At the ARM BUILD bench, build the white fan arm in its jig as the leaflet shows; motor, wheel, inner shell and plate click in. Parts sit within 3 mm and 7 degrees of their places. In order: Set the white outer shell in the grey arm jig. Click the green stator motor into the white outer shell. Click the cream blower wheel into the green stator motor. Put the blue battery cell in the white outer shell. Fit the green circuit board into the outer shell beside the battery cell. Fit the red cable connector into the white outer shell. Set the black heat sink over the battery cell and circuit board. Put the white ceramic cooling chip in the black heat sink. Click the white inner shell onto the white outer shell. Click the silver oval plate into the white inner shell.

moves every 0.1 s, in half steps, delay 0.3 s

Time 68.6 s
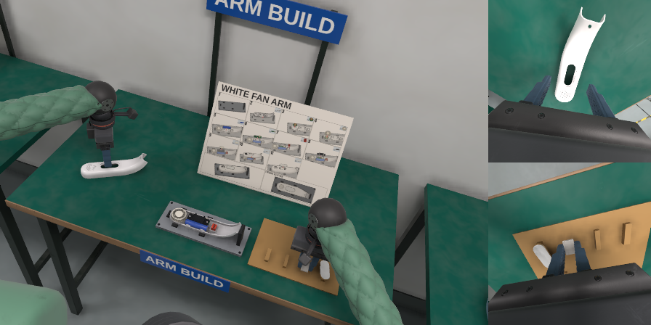C544 R574736398500600500405500531019e618715285 L426724475500600500526500403070e340656383

R466444510500520500500
R446442518500532500500
R438454523500536500500
R435462524500538500500
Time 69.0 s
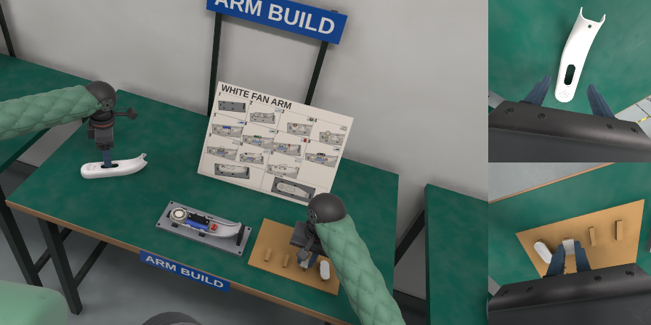C544 R570728399500600500407500538019e619715291 L426724475500600500526500403070e340656383

R436472522500538500500
R434476522500538500500
R436480522501538503500
R435482524501540503500e507462576
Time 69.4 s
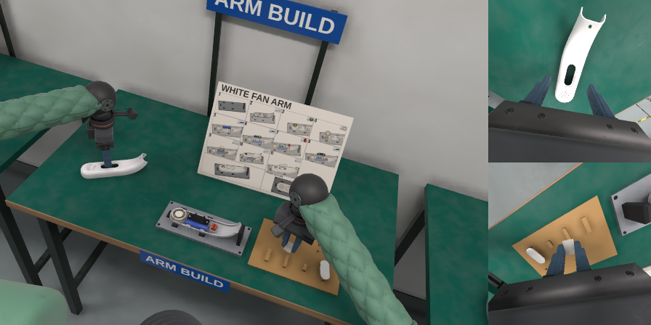C544 R557721405501600500421501561019e621711307 L426724475500600500526500403070e340656383

R436484522500540500500
R433484523500540500500
R433486523502538501500
R433488523501538503500
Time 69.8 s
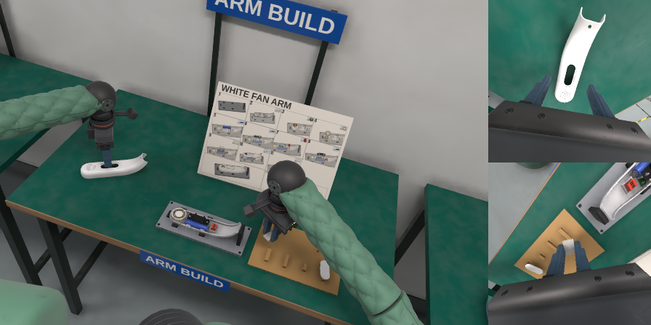C544 R543718410501600500442501581019e622704322 L426724475500600500526500403070e340656383

R434488522499540502500
R436490522500540500500
R436492522500538500500
R435494524502538501500
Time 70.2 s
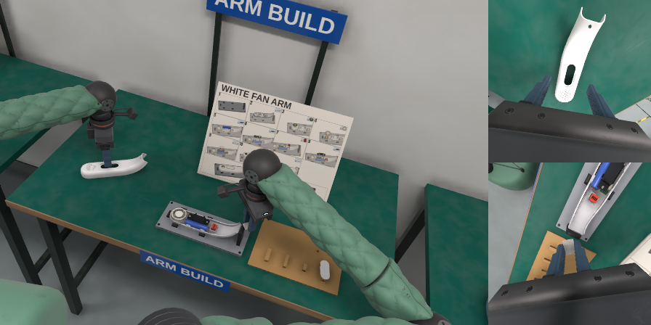C544 R529716416500600500467500594019e622694338 L426724475500600500526500403070e340656383

R435498524502540501500
R433502523502540501500
R434508522499538502500
R436514520499538502500
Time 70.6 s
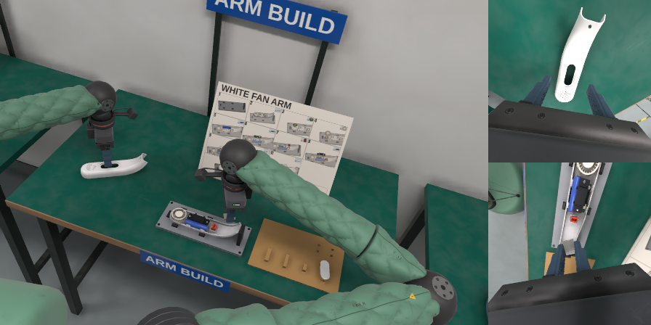C544 R516716421501600500495500600019e620679354 L426724475500600500526500403070e340656383

R443526519502534501500
R456534515502526501500
R471534508501518503500
R486526503
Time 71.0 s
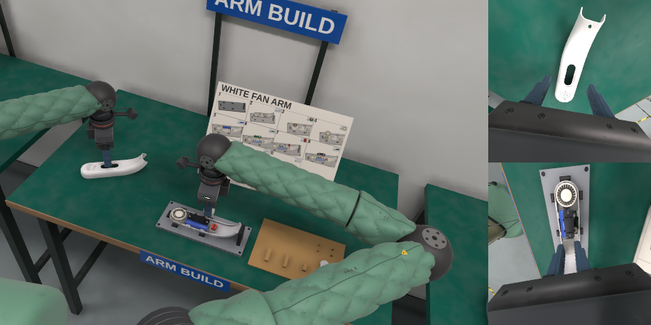C544 R503719426501600500522500597019e614662369 L426724475500600500526500403070e340655383

R496518499500502500500
R499510497
hold
hold
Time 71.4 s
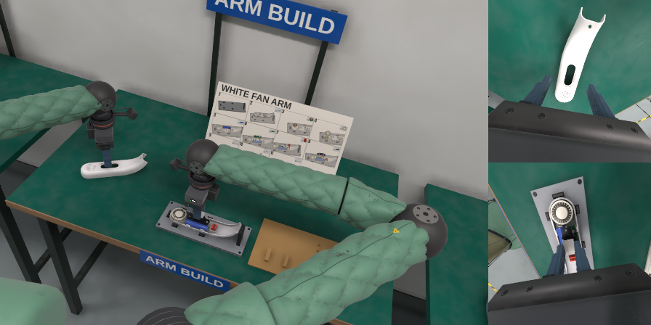C544 R499726428500600500530500595019e612658373 L426724475500600500526500403070e340655383

hold
hold
R500504496
R500510496
R501512498
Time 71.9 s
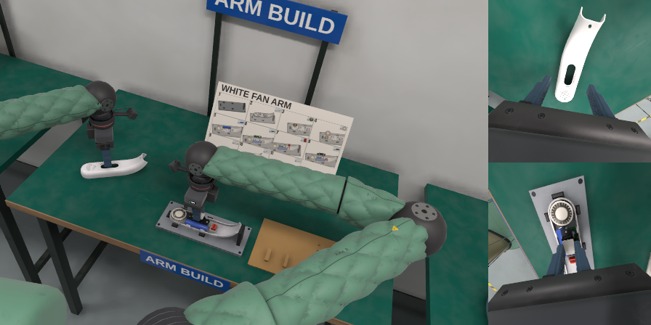C544 R499727428500600500530500595019e611657374 L426724475500600500526500403070e339655383

R501508498
hold
hold
hold
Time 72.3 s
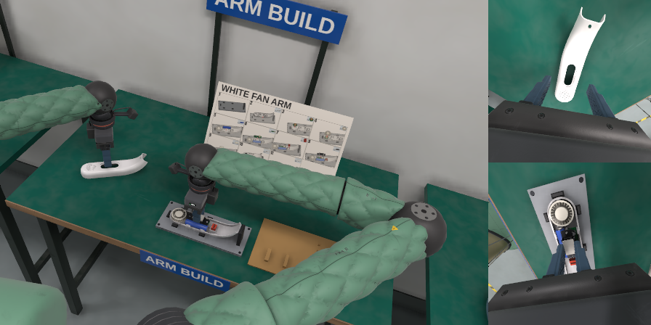C544 R499729428500600500530500595019e611657374 L426724475500600500526500403070e340655383

R499498497501500498510
R499498497501500498507
hold
hold
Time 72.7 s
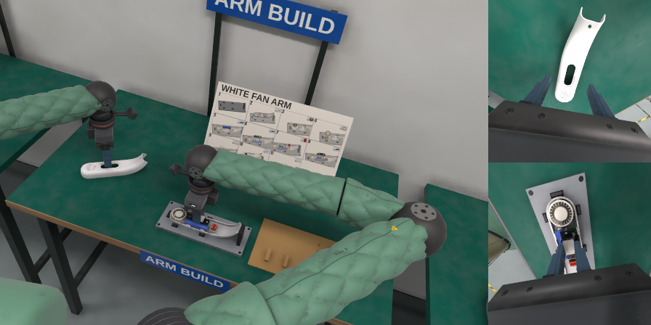C544 R499730428500600500530500595019e611657374 L426724475500600500526500403070e340655383

hold
hold
R501476496500502500500
R509456493500506500500
R534446483500516500500
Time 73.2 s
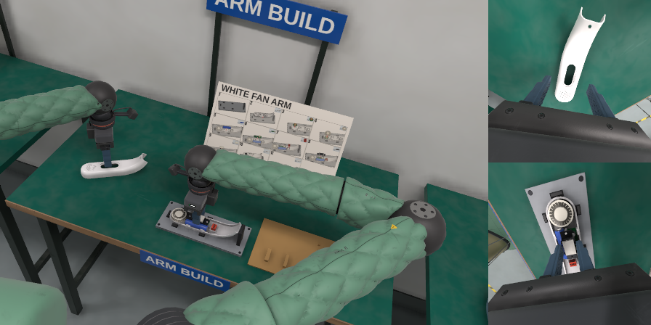C544 R499730428501600500530500595026e611657374 L426724475500600500526500403070e340655383

R561450474500528500509e536574435
R578462470500534500500e539592416
R583476468500536500500e529594415 L501500498
R583486468500538500500e524594411 L498516499
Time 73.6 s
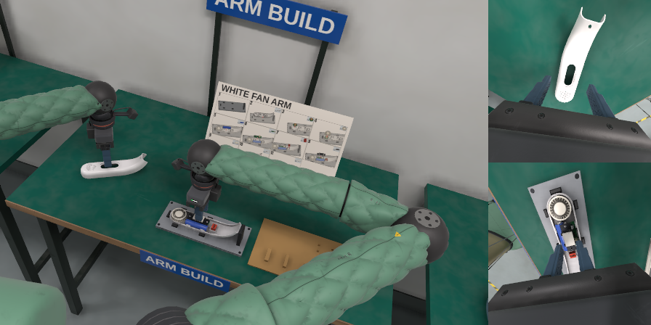C544 R504722426501600500538500592026e616667365 L426724475500600500526500403070e340655383

R583492468500538500500 L496532499
R585496469499540497500 L496544499
R585496469499538497500 L499544497
R585500469501538498500 L501536498
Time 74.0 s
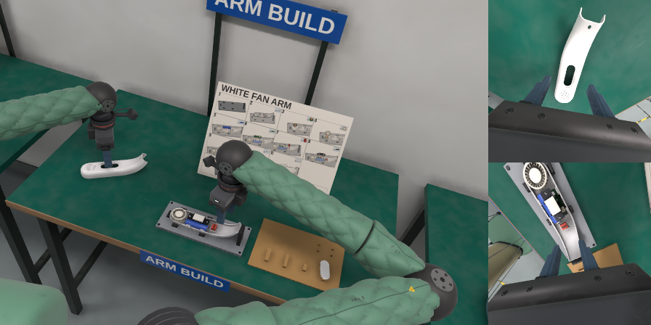C544 R521717420500600500561500579035e622689344 L426726475500600500526500403070e340657383

R586502467500540500500e499560414 L501526498e517518506
R586502467500540500500 L499516497
R588502467501538498500 L499508497
R587506469501538498500 L499504497
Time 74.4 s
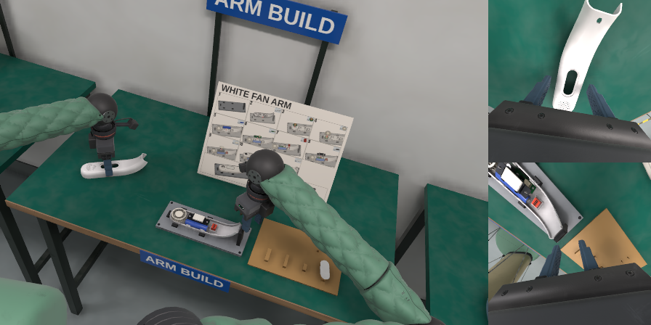C544 R539718413500600500581500559035e622705325 L426735475500600500526500403070e340662383

R585506469499538497500e493530429 L499500497500500500478
R585508469499538497500e495516429
R585508469501538498500e495508429
R586512467500540500500e492508431
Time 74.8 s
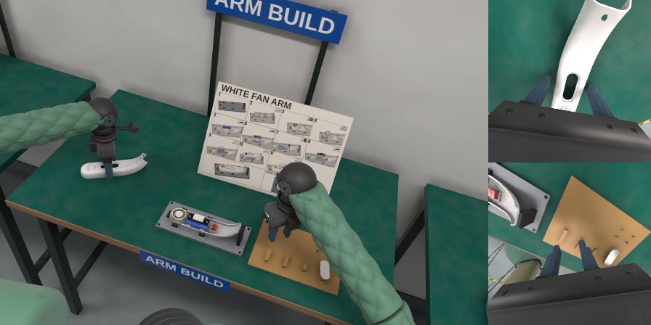C544 R557719407499600500594500535035e619716308 L426738475500600500526500403070e341663383

R583514468500538500500e493504435
R570516474501532498500e504478439
R558518477501526498500e508468447
R539516483501518498500
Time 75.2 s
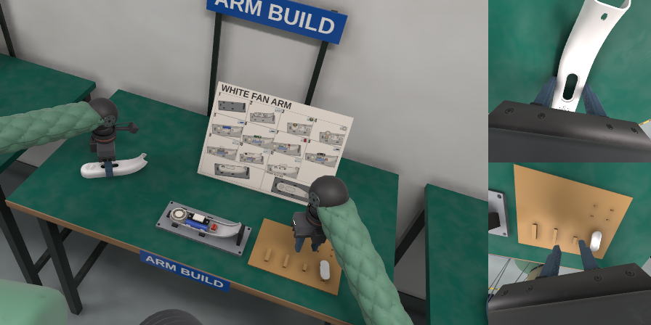C544 R575722401499600500600501507035e617718292 L426738475500600500526500403050e341663383

R524514488500512500500 L501494498
R511510494 L504478495500502500500
R505508498 L511458489
L533442474500508500500
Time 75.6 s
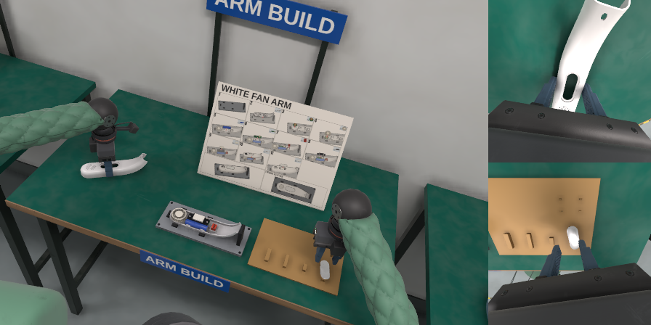C544 R586726397500600500599500490035e617716282 L426738475500600500526500403049e341663383

L558438460500514500490
L578446449501518498490e536474512
L583462442500518500490e539480511
L585472441500520500500e546488514
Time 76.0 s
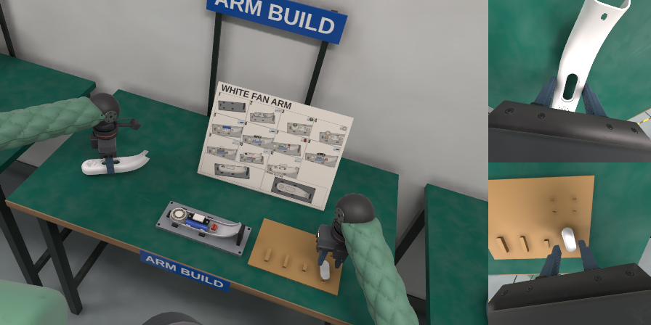C544 R587728397500600500599500488035e617716281 L431729472500600499522500402049e342658384

L585480441500520500500e550498515
R499496497 L590482440500520500500e554498515
L588486440500520500500e553498512
L591488437501520498505e559502514
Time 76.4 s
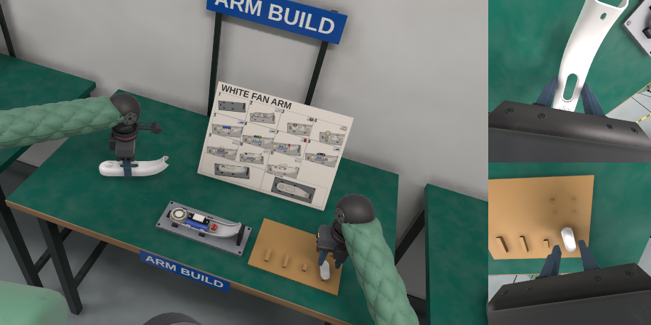C544 R587728396500600500599500488035e617716282 L449722460500600500508500400045e349653386

L588488440501520498500e560500512
L588492440498520499500
L590496438498520499500
L590496438500520500500
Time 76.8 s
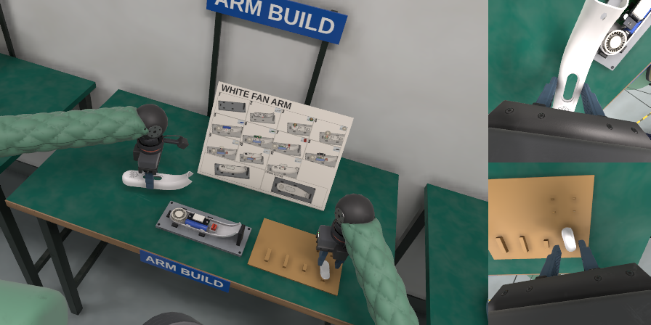C544 R587728396500600500599500488035e617715281 L468720448500600500493500400046e358652388

L585500441500520500500e572504508
L573504449501518498500
L556508461501512498500
L539512472500508500500
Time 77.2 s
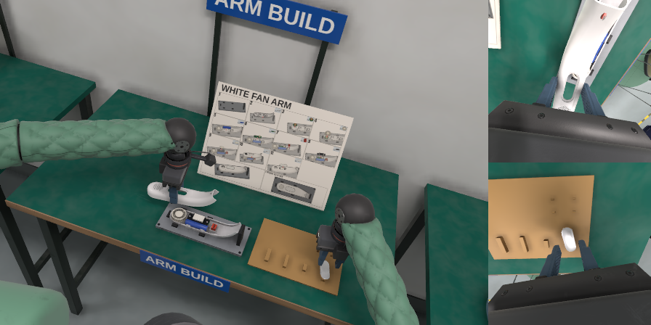C544 R587728396500600500599500488035e617716282 L487720435500600500478500402046e371652390

L522512481500506500500
L510510491
L504508495
hold
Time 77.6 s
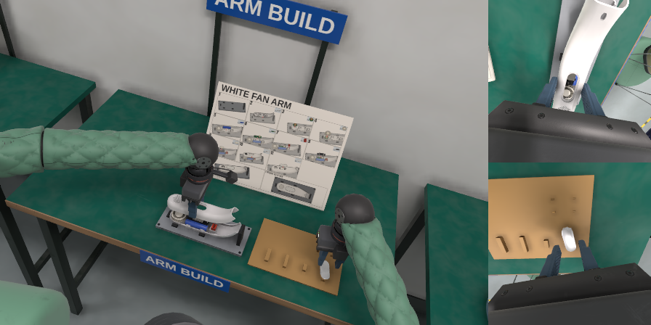C544 R587728396500600500599500488035e617716282 L498722428500600500470500405047e378654390

L499500497500500500490
hold
hold
hold
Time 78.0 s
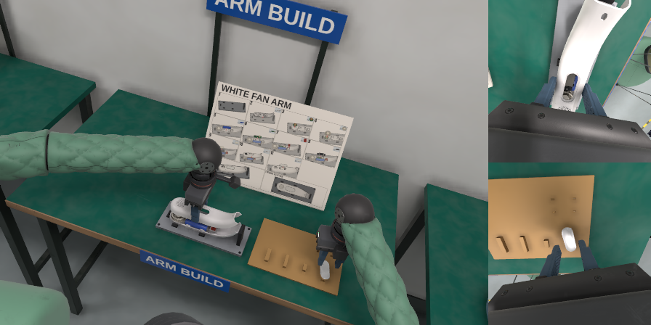C544 R587728396500600500599500488035e617716282 L499724428500600500469500405050e379655390

hold
L497498497
L498502495
L498514495
L499524497
L499528497
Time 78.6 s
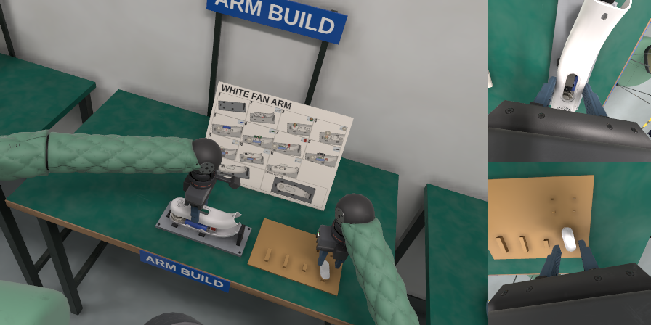C544 R587728396500600500599500488035e617716282 L499724428500600500469500405051e378655390

L499526497
L499522497e513514501
L499518497
L499518497
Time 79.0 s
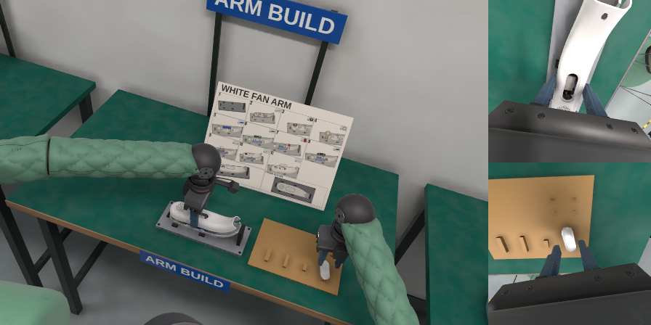C544 R587728396500600500599500488035e617716282 L499730427500600499469499405051e379659390

L499524497
L499526497
L499524497
L499516497
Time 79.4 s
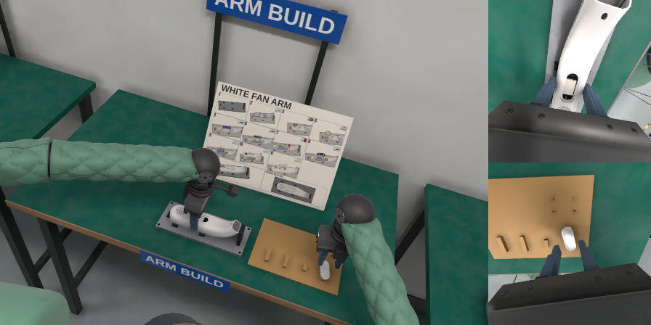C544 R587727396500600500599500488035e617716282 L499732428500600500469500405051e379659390

L499508497
L499500497
L499494497
L499492497
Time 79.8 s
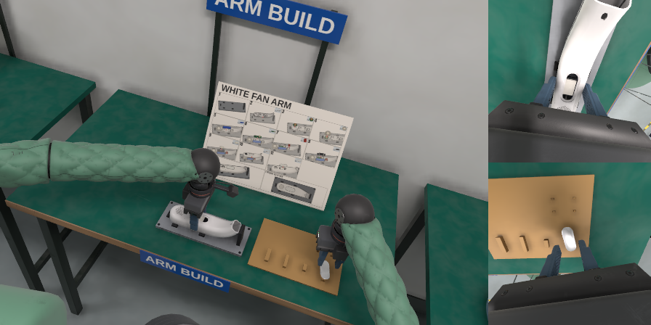C544 R587728396500600500599500488035e617716282 L499732428500600500469500405051e379659390

L497488497
hold
hold
hold
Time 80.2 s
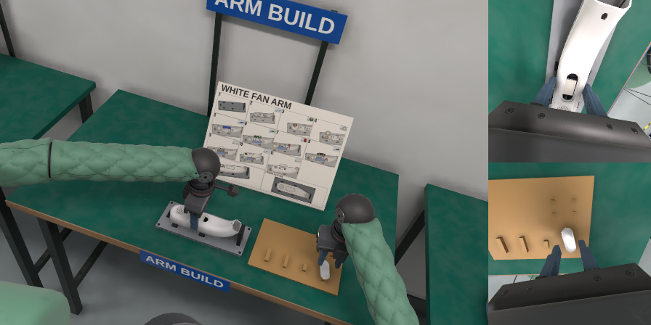C544 R588728397500600500599500488035e617716282 L499732428500600499469499405051e379659390

hold
L501502498
L499506497
hold
L499498497501500498515
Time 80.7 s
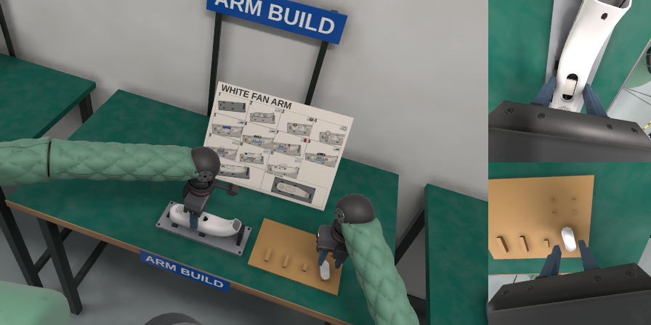C544 R587728396500600500599500488035e617716282 L499731428500600500469500405051e379659390

hold
hold
hold
R499500497 L499494497
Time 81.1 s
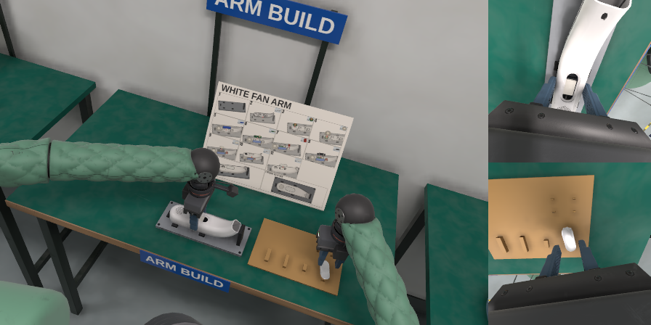C544 R587728396500600500599500488035e617716282 L499732428501600500469500405061e378660390

R498512499 L494480500
R496526499 L484464502e500482500
R497528497 L456454515
R499524497 L427450528
